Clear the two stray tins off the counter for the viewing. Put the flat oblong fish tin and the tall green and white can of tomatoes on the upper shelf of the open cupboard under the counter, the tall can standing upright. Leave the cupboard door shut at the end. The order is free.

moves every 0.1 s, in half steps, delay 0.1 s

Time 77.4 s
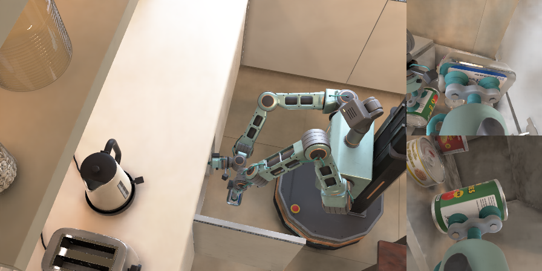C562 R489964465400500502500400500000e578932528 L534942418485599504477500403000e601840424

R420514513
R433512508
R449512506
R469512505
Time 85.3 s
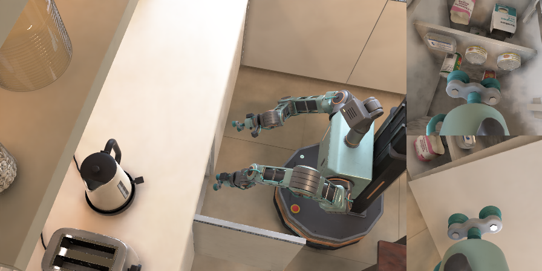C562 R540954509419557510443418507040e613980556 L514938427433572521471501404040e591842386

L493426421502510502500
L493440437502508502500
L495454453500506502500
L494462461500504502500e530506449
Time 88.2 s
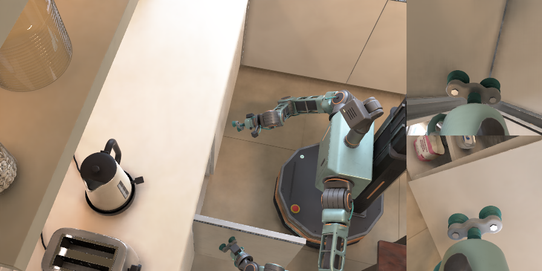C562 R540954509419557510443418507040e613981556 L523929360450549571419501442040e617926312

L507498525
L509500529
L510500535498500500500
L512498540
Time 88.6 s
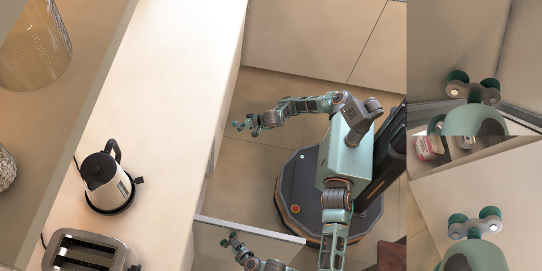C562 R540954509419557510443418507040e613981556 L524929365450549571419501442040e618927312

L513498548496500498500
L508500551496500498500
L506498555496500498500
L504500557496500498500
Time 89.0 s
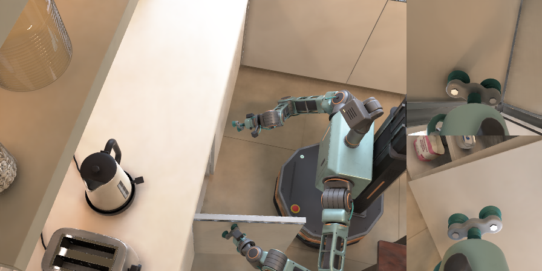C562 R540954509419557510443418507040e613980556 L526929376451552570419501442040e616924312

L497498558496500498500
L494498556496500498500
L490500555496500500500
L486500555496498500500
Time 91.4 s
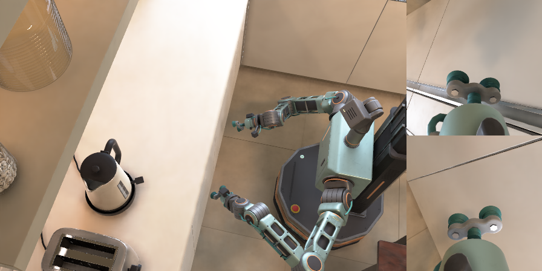C562 R540954509419557510443418507040e613981556 L517923413454564562420500440040e594891325

L508496497
hold
hold
hold
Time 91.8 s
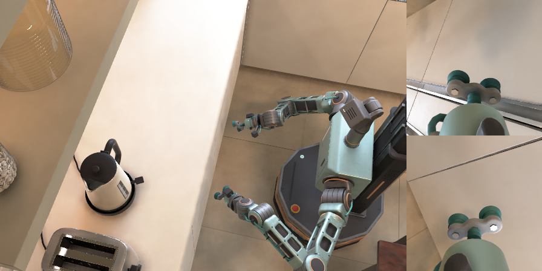C562 R540954509419557510443418507040e613981556 L519922412454564562420500440040e595891325

hold
hold
hold
hold
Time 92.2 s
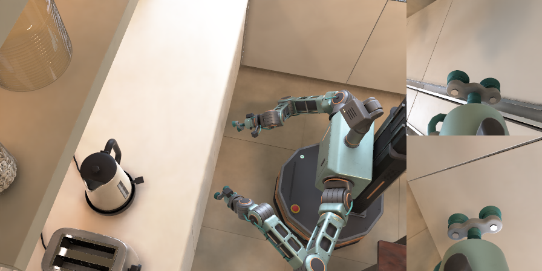C562 R540954509419557510443418507040e613981556 L519922412454564562420500440040e595891325

hold
hold
hold
hold
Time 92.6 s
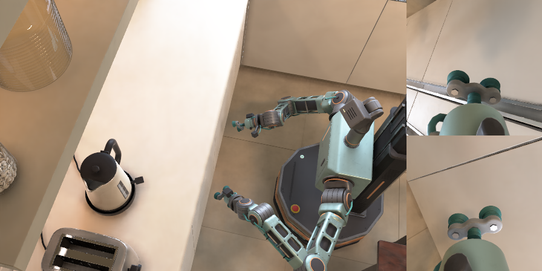C562 R540954509419557510443418507040e613981556 L519922412454564562420500440040e595891325

done
